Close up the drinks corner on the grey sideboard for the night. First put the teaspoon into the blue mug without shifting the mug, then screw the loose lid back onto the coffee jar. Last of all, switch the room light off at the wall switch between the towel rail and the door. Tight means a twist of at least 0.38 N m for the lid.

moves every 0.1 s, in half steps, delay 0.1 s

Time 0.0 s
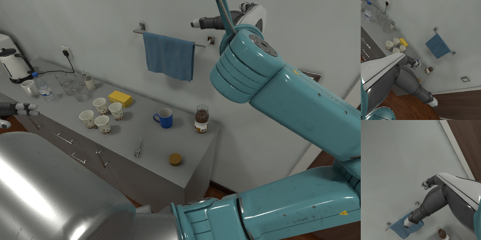C546 R517539358455516588588493546096t515488623i521606624m504606625e572575284 L402580328596525511521457412096t515512623i521394624m504394625e320611272

hold
R500504500 L500504500
R500512502e498510498 L500512502e500514506
R500522504e498520498 L498522502e501528512
R498532504e496532500 L498534504e499538514
R498542504e498542502 L500542504e497544512
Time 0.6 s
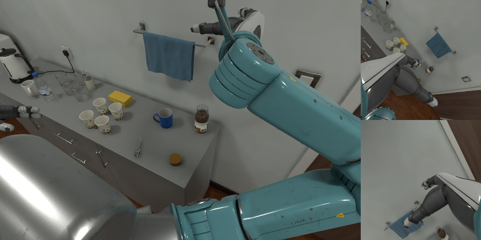C546 R517543358455516588588493546096t515488623i521606624m504606625e572579284 L402584329596525511521457412096t515512623i521394624m504394625e320616273

R498552502e500550504 L500552502e495550510
R500552502498500500500e500550506 L500552500e494552508
R500550502e500550508 L500550500498500500500e494550508
R500542502e498546508 L500542500e497542512
R500542500e498546508 L500540502e495542512
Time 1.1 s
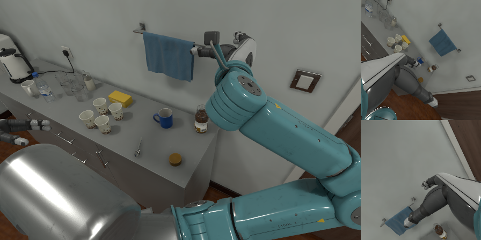C546 R517556359455517588588493546096t515488623i521606624m504606625e572592286 L402597329596525511521456413096t515512623i521394624m504394625e319629276

R500542500e498546508 L500542502e495544510
R498542502e498546508 L500542500e495544510
R498538502e496544508 L500540500e495542512
R500540500e496548508 L500542500e495544512
R500544500e498550508 L500544502e495546512
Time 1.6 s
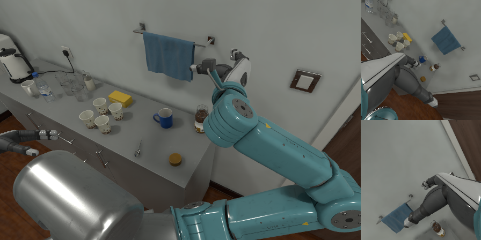C546 R517567359455516588588493546096t515488623i521606624m504606625e571604288 L402608329596525511521456413096t515512623i521394624m504394625e318640279

R500542500e499548510 L500540500e495542512
R500542500e499548510 L500540500e495542510
R500542500e499548510 L500542500e493542510
R500542500e498548508 L500542500e493542510
R500540500e496546508 L500540500e495540512
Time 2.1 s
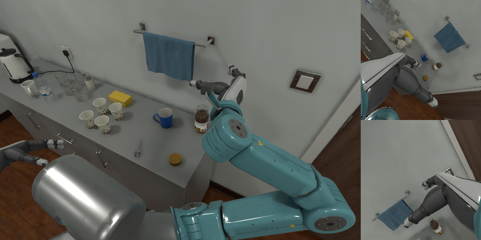C546 R517578359455516588588493546096t515488623i521606624m504606625e571617291 L402620329596525511521456413096t515512623i521394624m504394625e316651282

R500540498e496548508 L500540498e495542512
R500542498e497550510 L500542498e493542512
R500542498e497552510 L500542498e493542512
R502540498e496550508 L502540498e493540516
R502534496e494546504 L502534498e495536518
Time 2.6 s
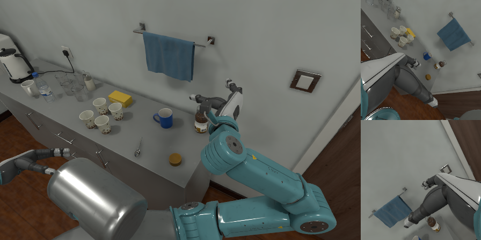C546 R517588359455516588588493546096t515488623i521606624m504606625e570627293 L402629329596525511521456413096t515512623i521394624m504394625e315660285

R502524496502500500500e494536500 L502524496e497526516
R500512494e496522496 L500512496502500500500e498514508
Re500508494 L502502496e498504500
R502500496
hold
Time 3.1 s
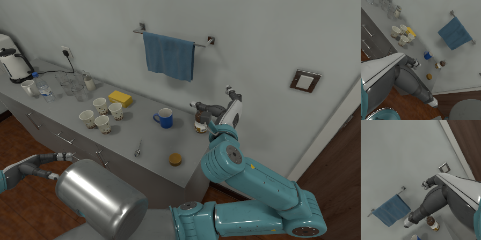C546 R517592357455515588588493546096t515488623i521606624m504606625e569635292 L402633328596525512522457412096t515512623i521394624m504394625e314665288

hold
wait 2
Ri499500500m500495500
Ri497500500m500471496
Ri495500500m501447477
Ri495500500m502448460
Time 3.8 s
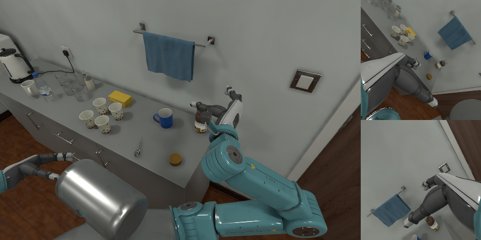C546 R517592357455516588588493546096t515488623i520606624m504596625e569635293 L402633328596525511521457412096t515512623i521394624m504394625e314665288

Rm502469456
hold
Rm500499489
Rm500500496
hold
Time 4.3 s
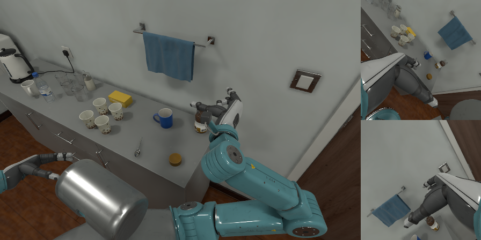C546 R517592357455516588588493546072t515488623i515605624m506544576e569635293 L402634328596525511521457412096t515512623i521394624m504394625e314665288

hold
Re499498490
Re496498470
R498500500e491496452
Re487496445
Re483494441
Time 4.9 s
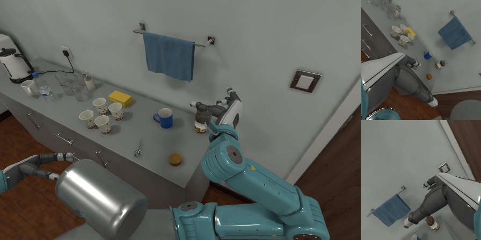C546 R517592358455516588588493546072t515488623i515605624m506544574e568634287 L402634328596525511521457412096t515512623i521394624m504394625e314665287

Rt500501500i500496501e481494439
R498504502500494494500t500506502i500488502
R493510510499486486500t500511501i500484498
R489516521499478480500t500514500i500486494
R487518521501474478500t500511498i500489488
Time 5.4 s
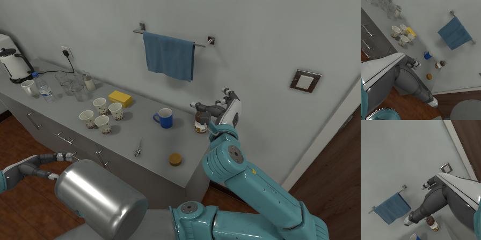C546 R516594359451519585585488552056t515496625i515590624m506544574e568636281 L402634328596525511521457412096t515512623i521394624m504394625e314665287

R485518521501472476500t500509493i501489485
R483520521503472474500t500511486i501489489
R481520521503472474500t500511485i501490495
R481520519505472476500t501511489i501491499
R481522521505472476500t501511495i501495500
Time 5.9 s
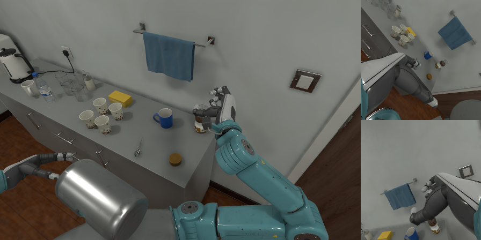C546 R511599363438530572567471569031t516513612i516574608m506544574e573643291 L402634328596525511521457412096t515512623i521394624m504394625e314665287

R479524521507470476500t501510498i500496500
R477526521507470476500t500503499i500498500
R477530523507472476500
R477534525507472476500t500501500
R475536527507472476500t500503500
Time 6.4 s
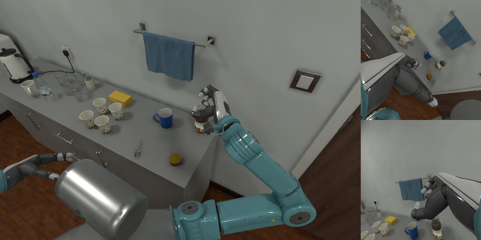C546 R505607369429543555535454581017t517523606i517567608m506544574e576656310 L402634328596525512521457412096t515512623i521394624m504394625e314665287

R472540530505472476500t500500499i500498500
R470544532503472476500t501503499i501495498m500500498
R468550534501472474500t500501500i500499500m500499500
R466554534501472474500i500502500m500500501e485530547
R462556532501472474500t500501501e483530557
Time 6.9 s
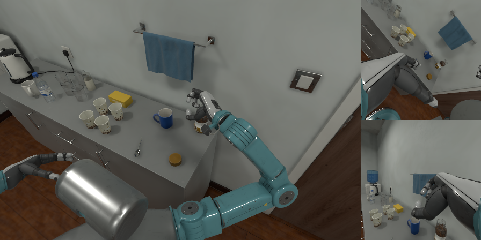C546 R497619377428558538502447585012t517527606i518565607m506543573e573664325 L402634328596525512522457412096t515512623i521394624m504394625e314665287

R458560534501472474500i500501500e475530561
R454562535499472474500e475526555
R452564535499472476500e469528558
R450564531501472476500
R448566531501472476500
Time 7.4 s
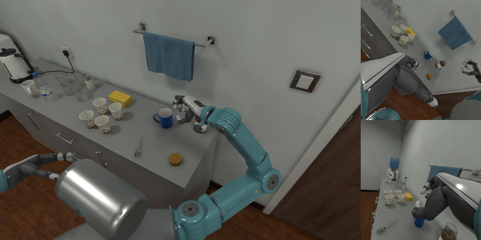C546 R485635385436574520468450581013t517527607i518567608m506544574e565671341 L402634328596525512522457412096t515512623i521394624m504394625e314665288

R446564531501472476500
R442564531503470476500
R440564531505470478500
R438566533505470478500e439528553
R436566536505470478500
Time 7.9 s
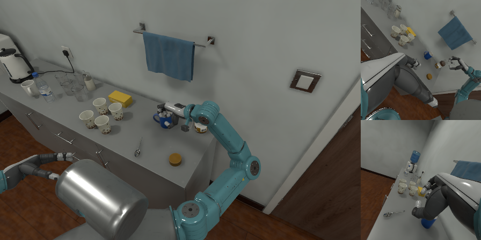C546 R471653392450586507438459567013t517527607i518567608m506544574e552678355 L402634328596525512522457412096t515512623i521394624m504394625e314665288

R434568536507470478500
R434570538507470480500
R436572540507470480500
R436574541509472477500
R438574539509472477500
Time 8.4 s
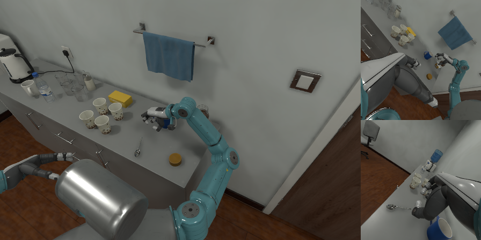C546 R454672402467594500415470544013t517527607i518567608m506544574e534683366 L402634328596525512522457412096t515512623i521394624m504394625e314665288

R442574537507472478500
R446574537507472478500
R448574533507472476500
R451574527505470476500
R459572522505474478500
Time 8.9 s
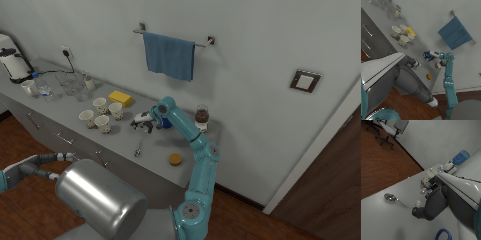C546 R441691412488599499402489519013t517527607i518567608m506544574e515683372 L402634328596525512522457412096t515512623i521394624m504394625e314665288

R465572516503478482500
R478560509501484488500
R490544505
R500526502
R500514500
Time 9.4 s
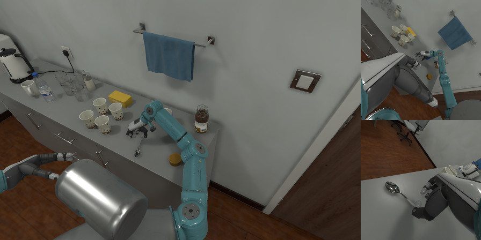C546 R435706415500600499400500504013t517528607i518567608m506544574e507685373 L402634328596525511521457412096t515512623i521394624m504394625e314665288

R500506500
hold
hold
R500524502500500506500t501501499i500499500
R500548502501498510500t500502499m500500499
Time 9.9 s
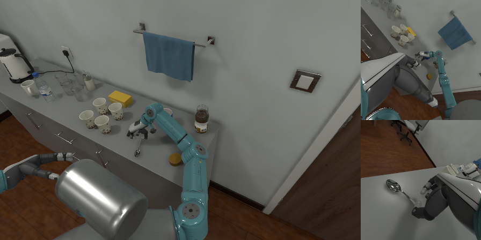C546 R435708415499600500400499504013t517528607i518567608m506544574e508688372 L402634328596525511521457412096t515512623i521394624m504394625e314665287

R500552502500498508500t500505498i500496498m500500498
R498536500t500501500i500499500m500499500
R498520500t500503499i500497499m500500499
Rt500498501i500501501m500500501
hold
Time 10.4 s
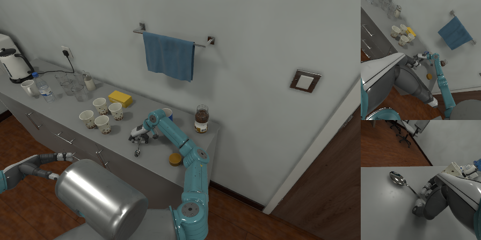C546 R435718415495600500400495503008t517531605i518564607m506543573e510693370 L402634328596525511521457412096t515512623i521394624m504394625e314665287

hold
hold
R502504498
R502508498500500502500t501498501
R500512500t501498501
R500500500500500500500
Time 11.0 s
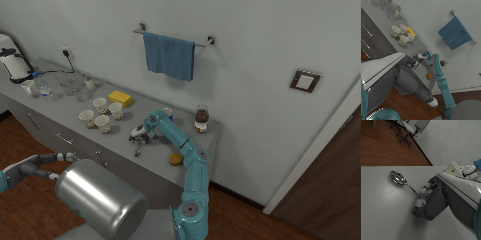C546 R435718415494600500400494503010t517530605i518565608m506543574e510693370 L402634328596525511521457412096t515512623i521394624m504394625e314665287

hold
Rt501498502
hold
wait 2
Rt500504500i500495500
Rt500505500
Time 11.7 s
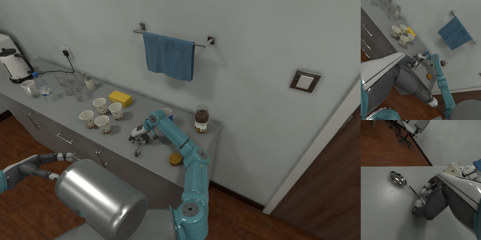C546 R435718415494600500400494503011t518529607i518565608m506543574e510693370 L402634328596525511521457412096t515512623i521394624m504394625e314665287

Ri501495500
Ri501495500
Rt500502500i501495500
Rt500502500i500495500
Rt500503500i500495500
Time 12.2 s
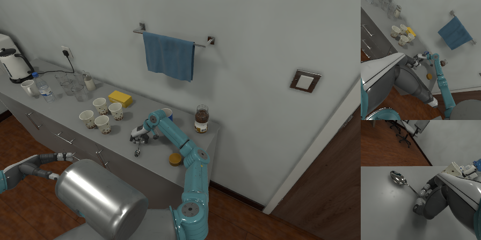C546 R435718415494600500400494503000t518534606i519556608m506543574e510693370 L402634328596525511521457412096t515512623i521394624m504394625e314665287

Rt500503500i500495500
Rt500499499i500499499
Rt500501498i500498498m500500499
Rt501504498i501496497m500500497
Rt501505498
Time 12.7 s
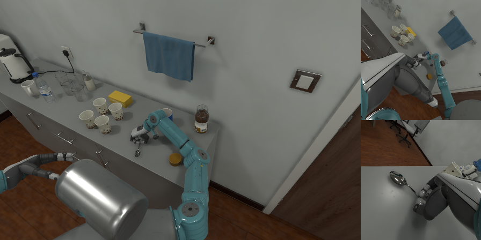C546 R435718415494600500400494503000t518535605i519554607m506543573e510693370 L402634328596525511521457412096t515512623i521394624m504394625e314665288

Rt501505498i501495498m500500497
Rt500505498m500500497
R500502500m500500497
Rm500500497
Rt501505498m500500497
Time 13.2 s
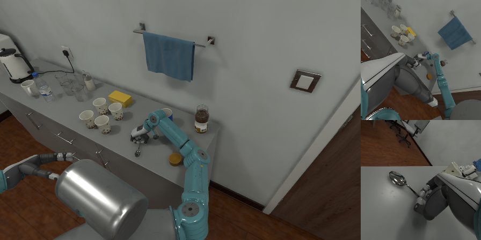C546 R435718415494600500400494503000t518536605i519553607m507544568e510693370 L402634328596525511521457412096t515512623i521394624m504394625e314665287

hold
Rm500500497
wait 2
R500490500t501507497i501494497m500501499
R500474500t501514493i502488493m500501500
R498460500504498500500t502516491i503486490
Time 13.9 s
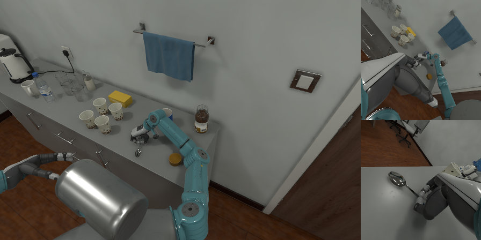C546 R435716415494600500400494504000t518537605i519552607m507544564e510693370 L402634328596525511521457412096t515512623i521394624m504394625e314665287

R498450498508498500500t501513492i502489493
R500434498516498501500t502513493i502489494m500500501
R502418496522496501500
R502408496526496501500t502512494i502490495m500500502
R500406496528496500500t501509495i501493496
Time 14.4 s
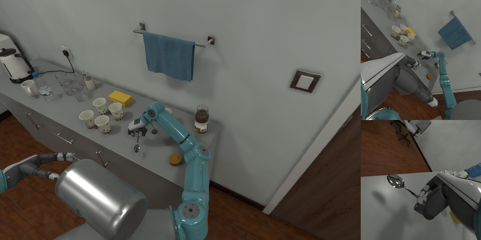C546 R435697415494599516400494500000t517537607i519551607m507544565e511685372 L402634328596525511521457412096t515512623i521394624m504394625e314665287

R502408500530496500500t501506496i501496497m500500502
R508412508530494500500t501504497i500498499m500499503
R524426529532494502500
R541440552536494502500m500500503
R554456567536494500500
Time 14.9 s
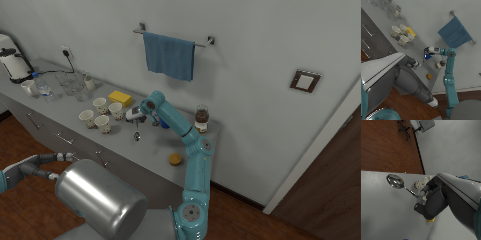C546 R439676421492590543400494493000t518537606i519551607m507543569e514676373 L402634328596525511521457412096t515512623i521394624m504394625e314665287

R558462575536494500500t501504498
R560466579536494502500
R560468579536494502500e530490494
R560474579536496502500
R560482581538496500500
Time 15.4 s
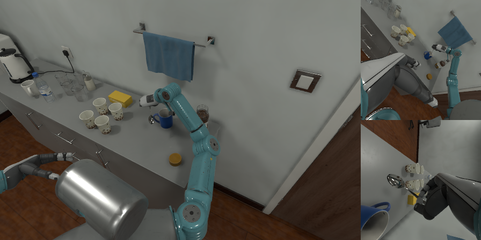C546 R455666442488571569401496486000t518536607i519551607m507544570e521673372 L402634328596525512522457412096t515512623i521394624m504394625e314665288

R558494577536496500500
R554502569530496500500
R539506550522496501500
R524506533516498501500
R513502517
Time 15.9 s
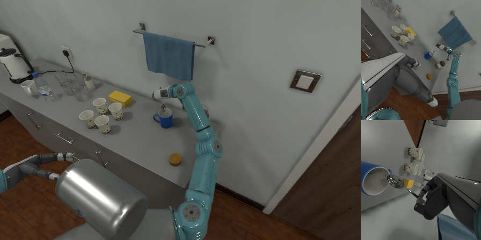C546 R466665459485553583402500482000t518536607i519551607m507544570e523675371 L402634328596525512521457412096t515512623i521394624m504394625e314665288

R506500508504500500500
hold
hold
R500514508506500502500
R501532512512500503500
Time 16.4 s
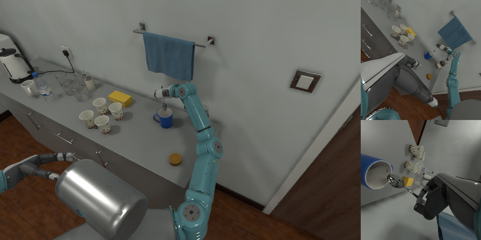C546 R467665460485551585402500482000t518536607i519551607m507544570e523675371 L402634328596525511521457412096t515512623i521394624m504394625e314665288

R500556508510500503500t501505497i500499500m500500501
R502572498506500502500
R504580492
R503576488
R501560490
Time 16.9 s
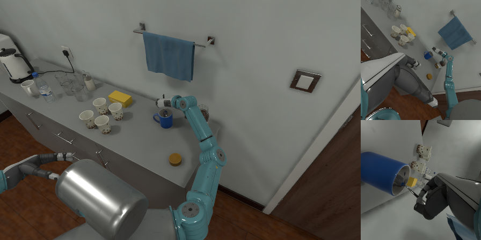C546 R468682460484545588402499482000t518537606i519552608m507544571e527687368 L402634328596525511521457412096t515512623i521394624m504394625e314665288

R502544492
R502532494
R502524494t501503498e512506491
Rt500501500i500499500
Rt500499500i500501500
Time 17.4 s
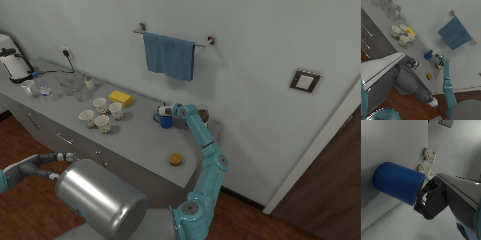C546 R468691458484545588402499482000t518537606i519552608m507544571e531693365 L402634328596525511521457412096t515512623i521394624m504394625e314665288

R500502500t500499500
Rt500498500i500502500
Rt500497500i500503500
Rt500494500i499507500
Rt500494501i499509500m500500502
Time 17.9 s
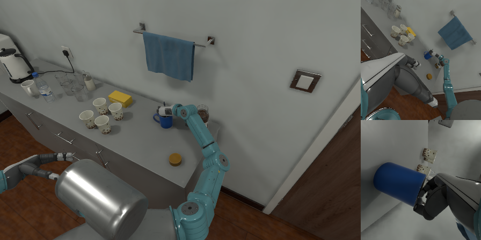C546 R468692458484545588402499482001t518534607i519555608m507544571e531693364 L402634328596525511521457412096t515512623i521394624m504394625e314665287

Rt500497500
hold
Rm499500502
hold
R500498500
R500484500
R500466498
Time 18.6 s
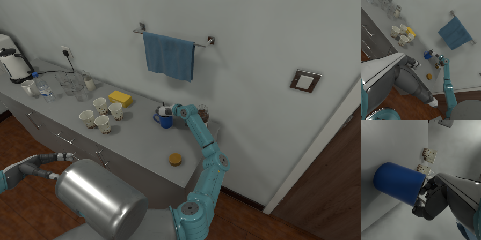C546 R468691458484545588402499482009t518530607i518563608m506544574e531692365 L402634328596525511521457412096t515512623i521394624m504394625e314665287

R501446490
R505436478
R508440462
R510452453
R508468462
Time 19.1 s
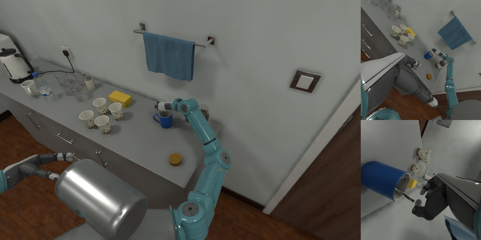C546 R469677452484545588402499482009t518530607i518564608m506544574e535687364 L402634328596525511521457412096t515512623i521394624m504394625e314665287

R505482476
R503492488
R502496494
hold
hold
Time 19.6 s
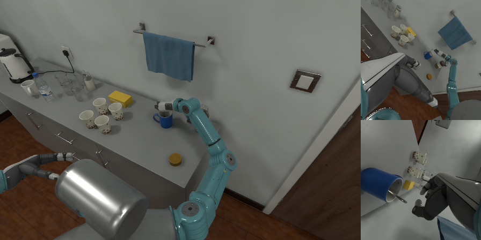C546 R470674447484545588402499482009t518530607i518564608m506544574e538687363 L402634328596525511521457412096t515512623i521394624m504394625e314665287

R500500500
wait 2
Rt500500501i499501502m500500501
Rt500493509i499510511m500500511
Rt501482516i497525516m499514534
Rt500469515i501535512m498537546
Rt498468508i502529504m498557537
Rt498477501i504513500m499550516
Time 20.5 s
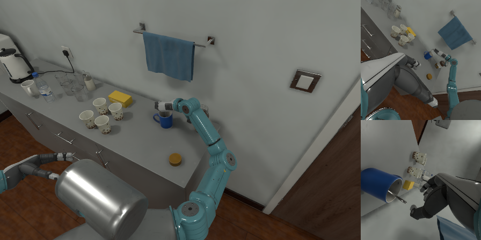C546 R470674447484545588402499482046t519512622i516590625m505556609e538687363 L402634328596525511521457412096t515512623i521394624m504394625e314665287

Rt498489499i504505499m500525502
Rt498495499m501510499
hold
Rm500503500
Rt500505501i500493501m500495500 L508502506502504504500t500495501i500505501m500506500
